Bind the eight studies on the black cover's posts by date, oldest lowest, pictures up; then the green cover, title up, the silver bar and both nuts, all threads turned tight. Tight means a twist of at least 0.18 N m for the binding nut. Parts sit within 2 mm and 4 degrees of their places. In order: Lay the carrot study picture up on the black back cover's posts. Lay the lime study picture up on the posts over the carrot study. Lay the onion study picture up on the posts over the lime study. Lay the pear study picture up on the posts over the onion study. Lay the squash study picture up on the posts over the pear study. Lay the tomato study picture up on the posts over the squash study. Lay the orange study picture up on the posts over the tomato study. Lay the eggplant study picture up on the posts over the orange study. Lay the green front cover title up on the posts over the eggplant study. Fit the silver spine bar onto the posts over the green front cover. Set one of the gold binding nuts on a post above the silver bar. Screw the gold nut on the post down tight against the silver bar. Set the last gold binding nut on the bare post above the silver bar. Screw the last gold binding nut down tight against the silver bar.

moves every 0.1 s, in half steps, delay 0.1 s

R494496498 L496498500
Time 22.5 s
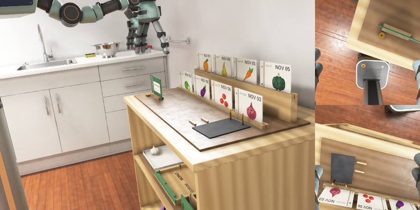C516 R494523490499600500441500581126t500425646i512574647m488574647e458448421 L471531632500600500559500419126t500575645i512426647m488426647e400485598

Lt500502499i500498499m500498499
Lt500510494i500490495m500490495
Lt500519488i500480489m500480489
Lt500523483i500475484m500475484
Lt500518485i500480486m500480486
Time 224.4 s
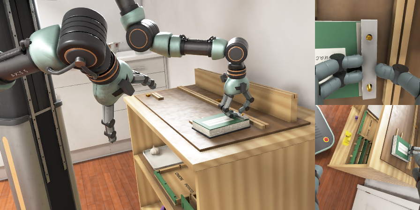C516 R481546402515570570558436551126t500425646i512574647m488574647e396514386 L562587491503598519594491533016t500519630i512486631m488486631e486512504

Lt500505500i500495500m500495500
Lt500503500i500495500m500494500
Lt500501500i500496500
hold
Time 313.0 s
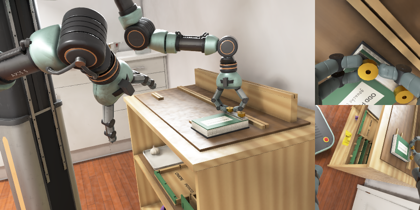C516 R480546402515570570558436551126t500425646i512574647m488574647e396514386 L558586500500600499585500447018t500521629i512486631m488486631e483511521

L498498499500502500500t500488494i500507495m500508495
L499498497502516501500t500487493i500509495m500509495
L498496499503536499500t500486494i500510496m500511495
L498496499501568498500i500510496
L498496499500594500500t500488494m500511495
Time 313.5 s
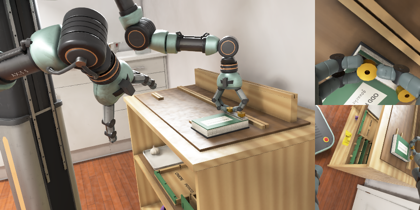C516 R481546402515570570558436551126t500425646i512574647m488574647e396514386 L558586500500600501573500432014t500518629i512487630m488486630e483511520

L498496499500608500500i500510495
L497496501498612499500
L497496501498616499500
L499496502500612500500
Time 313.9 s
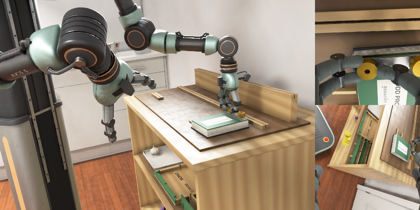C516 R481546402515570570558436551126t500425646i512574647m488574647e396514386 L558586500500600500493500400014t500518629i512487630m488487630e483511520

L500496500500614500500
L500496500500614500500
L500496500500614500500
L500496500500612500500
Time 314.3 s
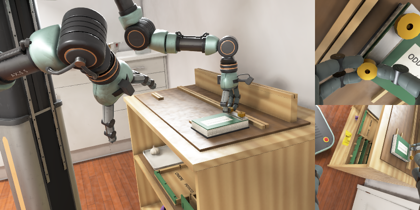C516 R481546402515570570558436551126t500425646i512574647m488574647e396514386 L558586500500600500428500430014t500518629i512487630m488487631e483511520

L500496500498612499500
L500496500498612499500
L498496499500614500500
L498496499500614500500
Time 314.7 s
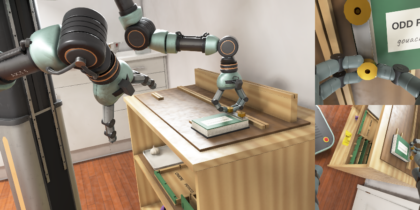C516 R481546402515570570558436551126t500425646i512574647m488574647e396514386 L558586500500600499400500504014t500518629i512487630m488487631e483511520

L498496499500608500500
L498496499500598500500
L498496499500582500500
L498496499500564500500
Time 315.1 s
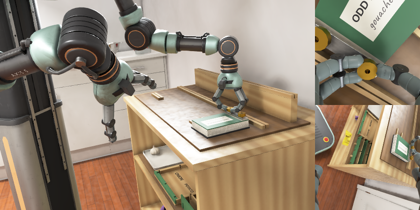C516 R481546402515570570558436551126t500425646i512574647m488574647e396514386 L559586500500600500430500571014t500518629i512487630m488487631e484511520

L498496499500558500500
L496496498500556500500
L496496498500556500500
L496496498500556500500
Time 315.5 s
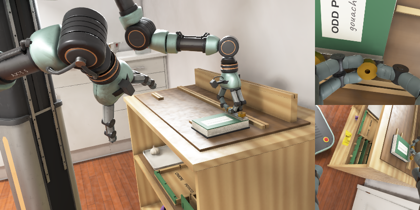C516 R481546402515570570558436551126t500425646i512574647m488574647e396514386 L559586500500600500466500594014t500518629i512487630m488487631e484511520

L496496498500556500500
L496496498500556500500
L496496498500556500500
L496496498500556500500
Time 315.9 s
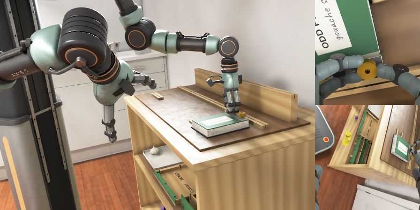C516 R481546402515570570558436551126t500425646i512574647m488574647e396514386 L559586500499600500512500599014t500518629i512487630m488487631e484511520

L496496498500556500500
L496496500500556500500
L496496500500556500500
L496496500500552500500
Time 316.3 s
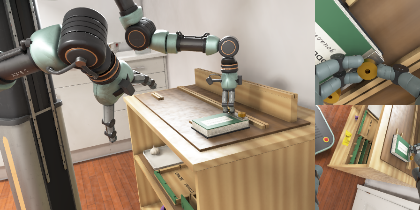C516 R481546402515570570558436551126t500425646i512574647m488574647e396514386 L558586500499600500546500589014t500518629i512487630m488488630e484511520

L496496498500542500500
L496496498500528500500
L496496498498520499500
L496496500498518499500
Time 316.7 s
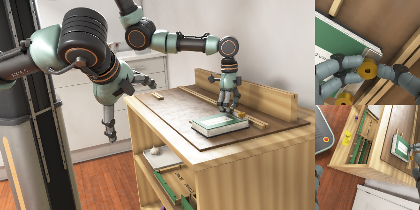C516 R481546402515570570558436551126t500425646i512574647m488574647e396514386 L558586500499600500568500573014t500518629i512487630m488488630e484511520

L497498501502494501500
hold
hold
hold
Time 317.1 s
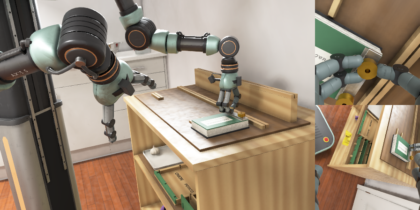C516 R480546402515570570558436551126t500425646i512574647m488574647e396514386 L558586500499600501567500574014t500518629i512487630m488488630e484511519

hold
L497496501499506497500t500486492i500511494m500510494
L496498500497514497500t500485491i500513493m500511493
L496498500499526497500
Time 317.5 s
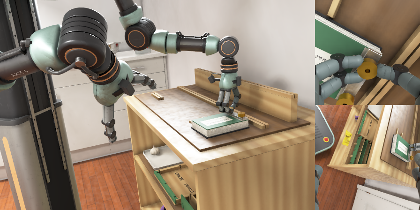C516 R481546402515570570558436551126t500425646i512574647m488574647e396514386 L558587500500600500572500569013t500518629i512487630m488488630e483511520

L497498501499536497500
L497498503500542500500
L497498503500542500500
L497498503500534500500
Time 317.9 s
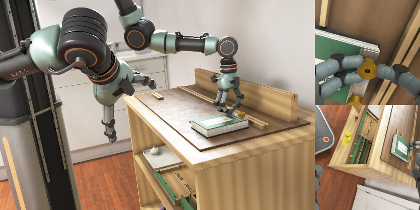C516 R481546402515570570558436551126t500425646i512574647m488574647e396514386 L558587500500600499587500550013t500518629i512487630m488488630e483511520

L497498503500524500500
L497498503500514500500
hold
hold
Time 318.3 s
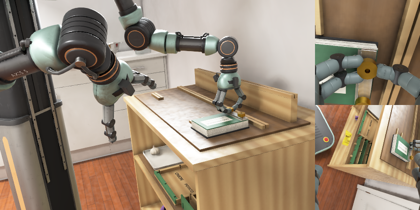C516 R481546402515570570558436551126t500425646i512574647m488574647e396514386 L558587500500600499592500540014t500518629i512486631m488488630e483511520

Lt500488494i500510495m500508496
Lt500496498i500504499m500503499
Lt500501500i500499500m500499500
Lt500502500i500498500m500498500
L497498503t500503500i500497500m500497500
Lt500504500i500496500m500496499
Lt500504501i500495500m500492500
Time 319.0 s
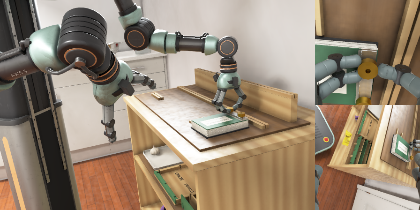C516 R481546402515570570558436551126t500425646i512574647m488574647e396514386 L558586500500600499592500539021t500522629i512483631m488485631e483511520

Lt500503500m500492500
Lt500499500m500494500
Lm500498500
Lm500501500
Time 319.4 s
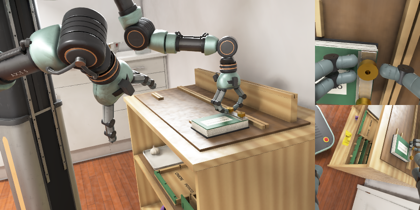C516 R481546402515570570558436551126t500425646i512574647m488574647e396514386 L558587500500600499592500539027t500523629i512479631m488478630e483511520

hold
hold
L495468502t500508501i500491500m500492500
L487436505t500513504i500483508m500483508
L463416517t500516508i500484508
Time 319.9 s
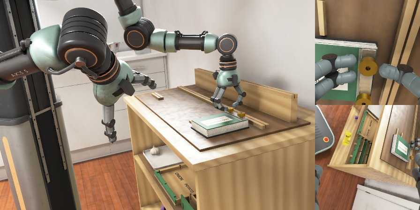C516 R481546402515570570558436551126t500425646i512574647m488574647e396514386 L557578501500600499592500539045t500531632i512469635m488469635e481510524

L440408529
L429404535500500500500
L433410535
L445426527
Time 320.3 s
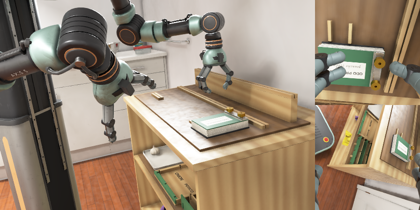C516 R480546402515570570558436551126t500425646i512574647m488574647e396514386 L544561507501600500592499539060t500539638i512462639m488462638e473504543

L460446518
L479472509
hold
hold
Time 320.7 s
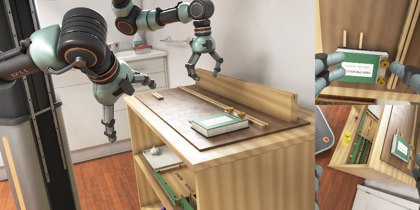C516 R481546402515570570558436551126t500425646i512574647m488574647e397514386 L539554509501600499592500539060t500539638i512462639m488462638e472497553

L498498499
hold
hold
hold
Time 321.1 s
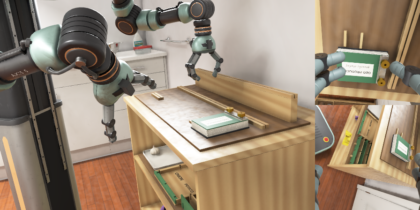C516 R481546402515570570558436551126t500425646i512574647m488574647e397514386 L539554509500600499592500539060t500539638i512462639m488462638e472497553

hold
hold
hold
hold
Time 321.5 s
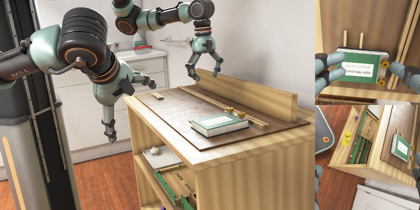C516 R481546402515570570558436551126t500425646i512574647m488574647e396514386 L539554509500600499592500539060t500539638i512462639m488462638e472497553

done
